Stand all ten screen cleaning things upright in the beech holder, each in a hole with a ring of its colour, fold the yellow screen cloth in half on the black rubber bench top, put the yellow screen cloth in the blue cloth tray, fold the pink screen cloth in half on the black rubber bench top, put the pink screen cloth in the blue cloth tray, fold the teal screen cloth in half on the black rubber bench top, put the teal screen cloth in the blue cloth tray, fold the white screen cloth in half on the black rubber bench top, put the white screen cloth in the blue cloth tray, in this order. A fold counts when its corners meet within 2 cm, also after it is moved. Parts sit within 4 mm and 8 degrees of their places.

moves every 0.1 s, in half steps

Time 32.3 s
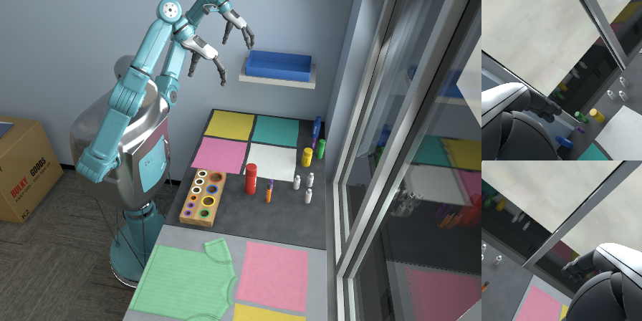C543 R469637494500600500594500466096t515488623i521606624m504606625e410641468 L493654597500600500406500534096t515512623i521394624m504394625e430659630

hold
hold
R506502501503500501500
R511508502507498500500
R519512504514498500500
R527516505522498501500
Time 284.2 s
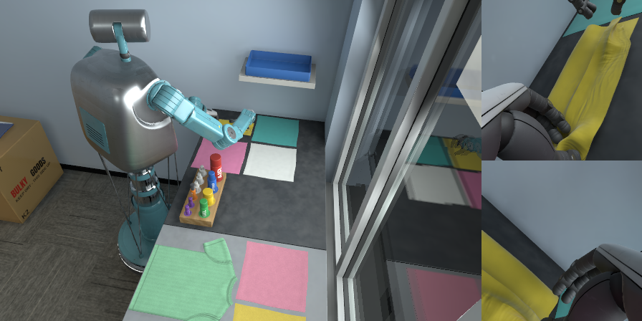C543 R511786633506596527518473594030t515524624i521569625m504569625e480729532 L458795638500600501435501424021t515467624i521429625m504433625e368739623

R499510498502500499500
R499514498
R499518498504498500500
R497520499
R501518502503500501500
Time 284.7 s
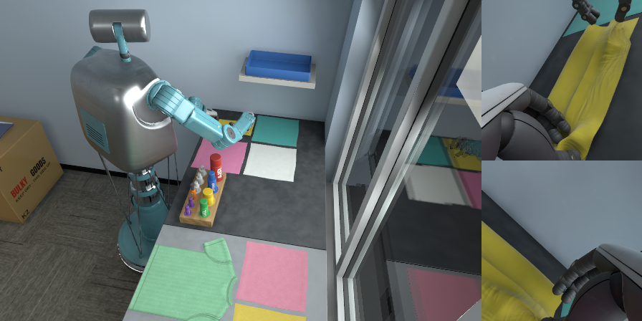C543 R510789633506595529518470594030t515524624i521569625m504569625e480730532 L458795638500600501435501424021t515467624i521429625m504433625e368739623

R500514504
R500510504
R499506503
hold
hold
hold
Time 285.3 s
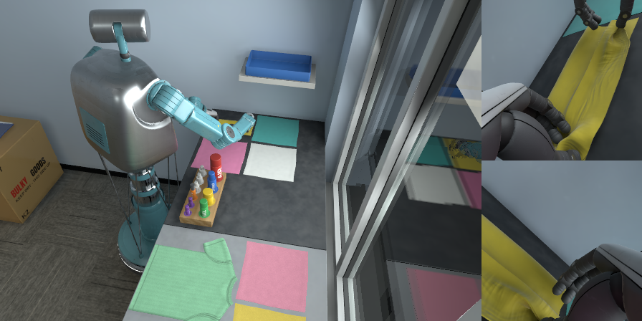C543 R510792633505595530518470594030t515524624i521569625m504569625e479730534 L458795638500600501435501424021t515467624i521429625m504433625e368739623

R501502502
R501504502
R500504500
R500504500
R502506499
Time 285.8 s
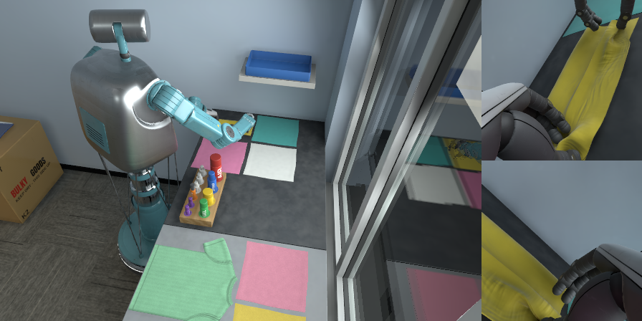C543 R510793634505595530518470594030t515524624i521569625m504569625e479730535 L458795638500600501435501424021t515467624i521429625m504433625e368739623

hold
R501504494
R502506492
R501506490
R501504490t499498500
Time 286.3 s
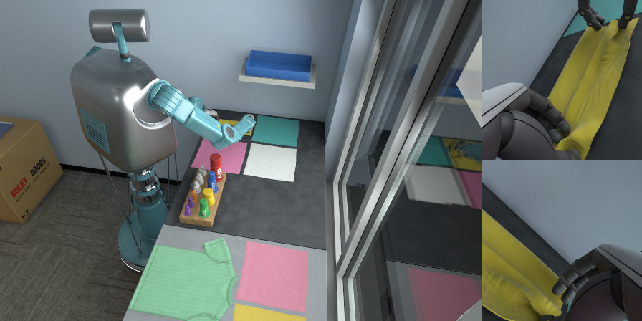C543 R510794632505595530518470594027t516527624i521569625m504569625e479730534 L458795638500600501435501424021t515467624i521429625m504433625e368739623

R501504487t498497500
R501504487
R500504488t498495501
R501504490
R502504489t499494501
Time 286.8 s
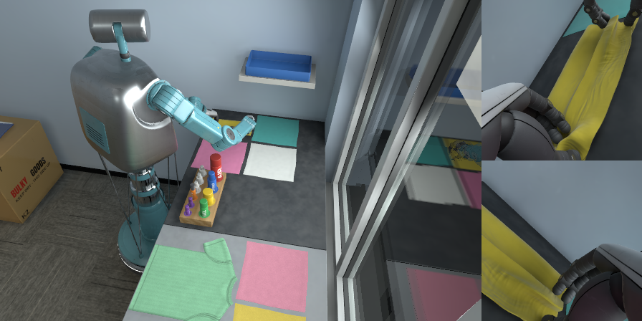C543 R511794630505595530518470594027t515527624i521569625m504569625e479731531 L458795638500600501435501424021t515467624i521429625m504433625e368739623

R501504487
R501506487t499493501
R500506488
Rt499493501
hold
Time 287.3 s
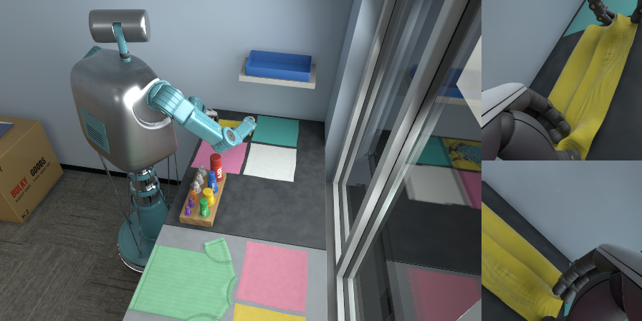C543 R511794628505595530518470594029t515525624i521569625m504569625e480731529 L458795638500600501435501424021t515467624i521429625m504433625e368739623

Rt499493501
hold
Rt499493501
Rt499493501
hold
R501504497t499488501i500504500m500504500 Lt500503500i500499500m500499500
R501502497t499487501 L499500498t500507501i500498501m500497501
R499496498t500488501 L499496498t500511501m500495501
R498492497t500490500 L500488500t500511500m500495500
R499484498 L500480500t500508500m500496500
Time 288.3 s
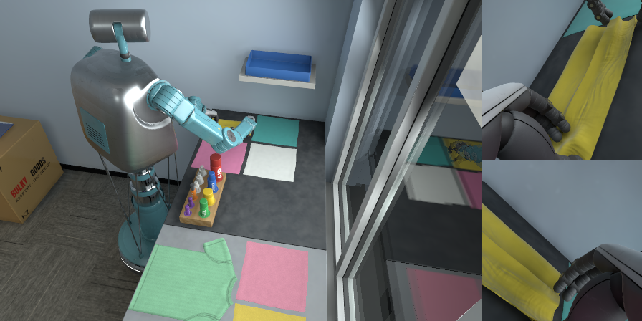C543 R511793627505595530518470594042t514516625i521573625m504573625e480731528 L458795638500600500435500424031t515474625i521427626m504429625e368739623

R498476501497500499500t500499500 L500476500
R497476502491500501500t500506500 L499476498501498497500
R494480502485500502500t501508500 L497478495
R491482501482500505500 L493480493503496498500
R490486499477500505500 L492482491503496498500
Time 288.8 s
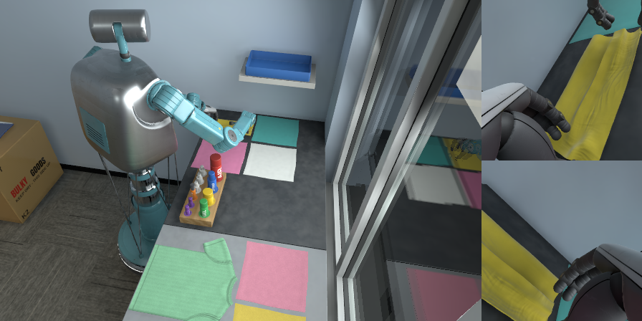C543 R510788627505597522518477596041t515517625i521573625m504573625e481729528 L457789637502600501435502424038t515480624i521427626m504427625e367740623

R493490500479500504500 L492486491503496498500
R492490503483500503500 L494490494
R493494500488500503500 L497492495502498499500
R496496500491500501500 L498494497
R497498499494500502500
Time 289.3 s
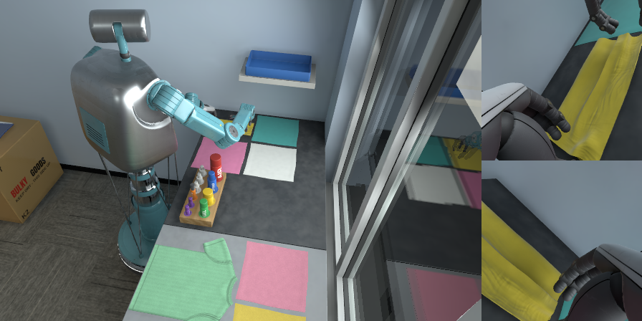C543 R508785626502600506519494598039t515519625i521573625m504573625e483727532 L456785635503600504438505422038t515480624i521427626m504427625e365741622

hold
L500500500
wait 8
R500502500 L502502499
R501506502 L502506499
R501514502 L502514499
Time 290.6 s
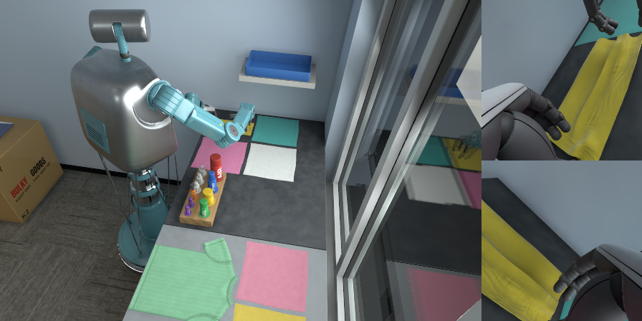C543 R508786626501600505519495598039t515519625i521573625m504573625e483727533 L456786635503600504438505422038t515480624i521427626m504427625e366741622

R501518502 L503520498
R498524501 L505524497
R499528503 L505528497502500499500
R499528503 L502526496
R501522502 L502522496
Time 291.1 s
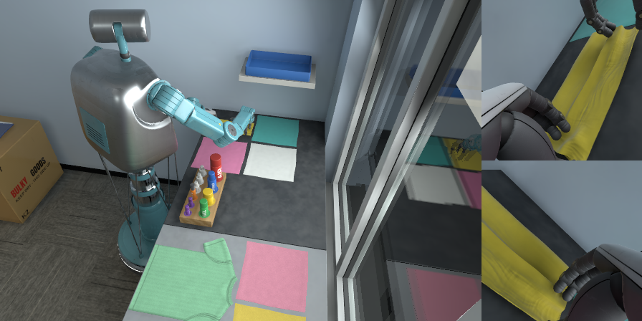C543 R508791627501600505519495598039t515519625i521573625m504573625e481728535 L457791634503600504438505422038t515480624i521427626m504427625e366741620

R498514501 L503514498
R498508501 L502510499
hold
hold
hold
R500502500
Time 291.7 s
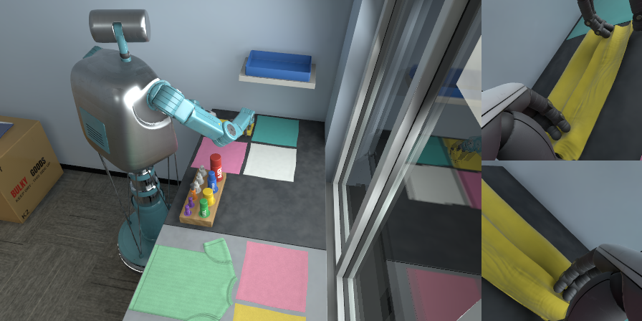C543 R508794627501600505519495598039t515519625i521573625m504573625e480728536 L457794634503600504438505422038t515480624i521427626m504427625e367741619

R500504500 L501504502
R500506500 L500506500
R500506500 L500506500
R500506500 L500508500
R502506499 L500508500
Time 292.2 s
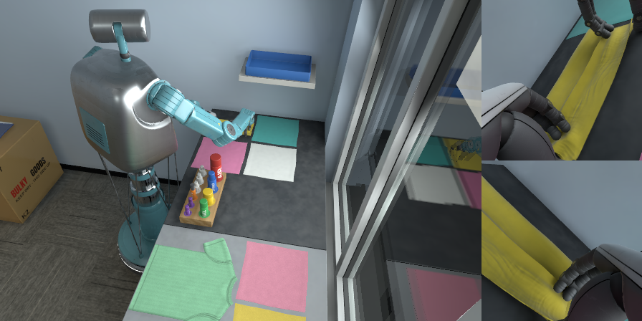C543 R508795627501600505519495598039t515519625i521573625m504573625e480728537 L457795634503600504438505422038t515480624i521427626m504427625e367741619

R502508499t500501499
Lt501499500
hold
R500506500
Rt499502500
hold
Rm501500500
hold
Lt502500501
Rt499503501i500499501m500497500 Lt501497500i500505499m500503500
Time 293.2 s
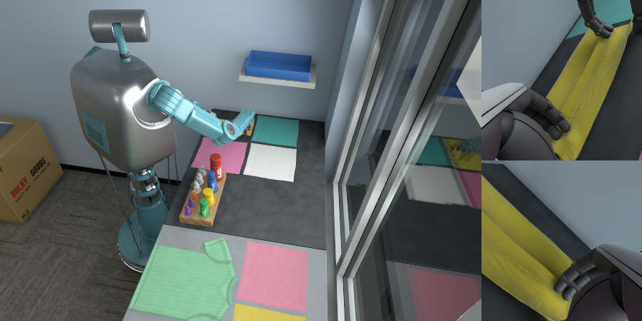C543 R508795627501600505519495598039t515519624i521573625m505573625e480728537 L457795634503600504438505422038t514480624i521427626m504427625e367741619

R502506503t499505500i500496500m500495500 L502506503t501495500i500507499m500505500
R503506508 L504506507i500506500m500505500
R502506511t500507500i500494500m500495500 L506506510i500504500m500505500
R503506512503500501500m500495500 L507506512t501494500i500504500m500505500
R502506511i500496500m500495500 L506506510t501493500i500505500m500505500
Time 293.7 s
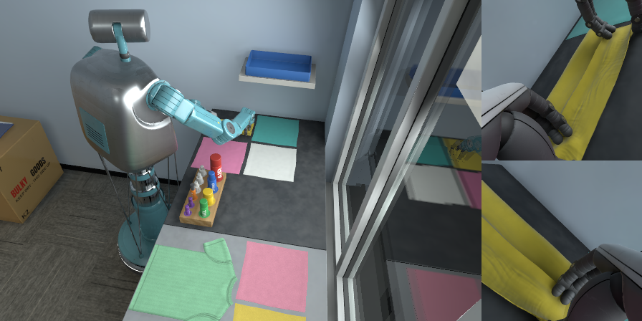C543 R508795629501600505519495598032t515519625i521567626m505566625e479728539 L459795635503600504438505422030t515480625i521435625m504434625e368741619

R502508511t500509499i500495500m500495500 L506506510i500505500m500505500
R503506512t500510499i500495500m500495500 L507506512t501491499i500505500m500505500
R501506513i500495500m500495500 L507506512t501491499i500505500m500505500
R501506513t500509499i500495500m500495500 L507506512t500490499i500505500m500505500
R502506511t500508499i500495500m500495500 L506506510i500505500m500505500
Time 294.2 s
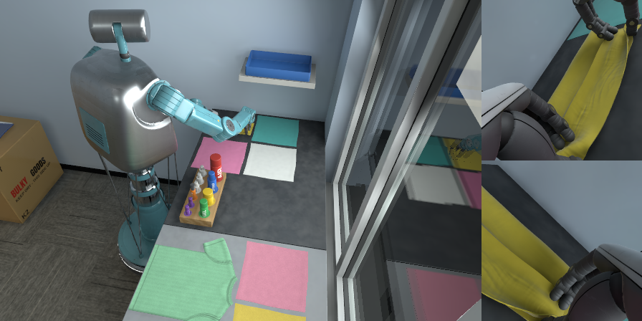C543 R509795631501600505519495598019t515525625i521560626m505559625e479727542 L460795637503600504438505422017t515475625i521443626m504442625e370740620

R503506512i500495500m499495500 L506506510t500492500i500505500m500505500
R503506512t500508500i500494500m499495500 L507506512t500492500i500506500m500505500
R501506513i500494500m500494500 L507506512t501491500i500506500m500505500
R502506511t501509499i500494500m500495500 L506508513t501489499i500506499m500505500
Rt501512499i500493499m500494500 Lt501487499i500505499m500505500
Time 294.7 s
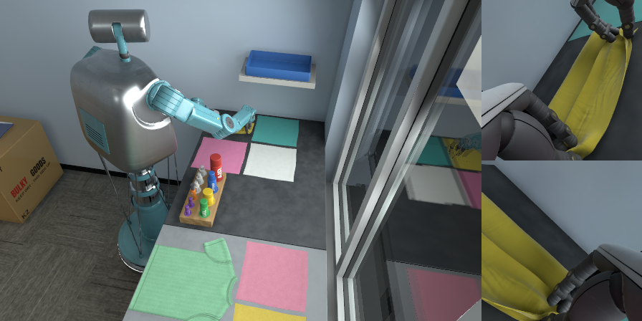C543 R509795634501600505519495598009t514527626i521552626m504551626e478725546 L462795639503600504438505422006t515471626i521451625m504449626e372739620

R500508504t501513498i500494498m500495499 L503506508t501487498i500504499m500506500
Lt501487498
R499506503t501512497i500496499 Lt501488497i500503499m500503499
Rt502521493i499491496m501495497 Lt502477493i498511496m500506497
Rt503529488i498485493m501492495 Lt503468487i497517492m501509494
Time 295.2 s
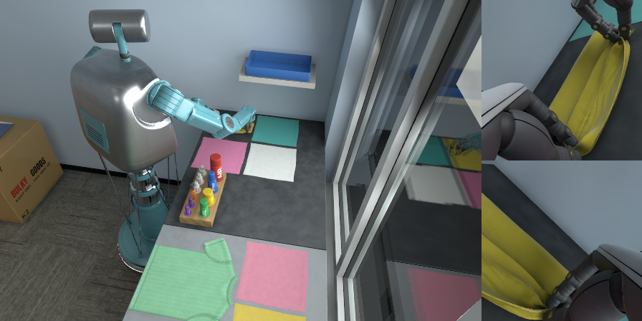C543 R509795634501600505519494598000t515534625i521547624m504547625e478725546 L462795639503600504438505422000t515467626i521452625m504452626e372738620

Rt503531487i498483492m501491495 Lt504465485i497519490m501510493
Lm501510494
hold
Rt503531487i498484492
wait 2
R499502503m500492496
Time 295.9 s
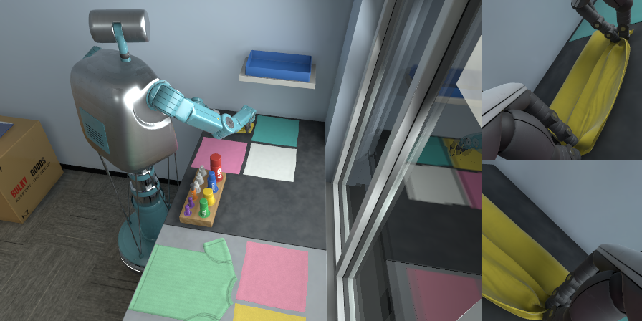C543 R509795634501600506519494598000t515534625i521546624m505546624e478725546 L462795639503600504438505422000t515466626i522451625m502453625e372738620

R498500501 L499504503
R500496500 L498498501502500499500
R502492499502500499500m500492495 L498494501
R501486497502502499500 L498488501502502499500
R500482496502502499500i497483491 L500482500
